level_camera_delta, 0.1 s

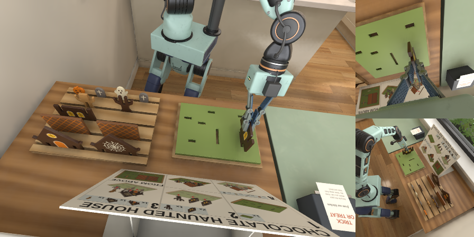R 257 461 315, -2 95 -31, 100 -1 -9, 7. Camera 545, 5 81 58, 100 -7 0

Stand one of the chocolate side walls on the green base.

R500505499500501500493
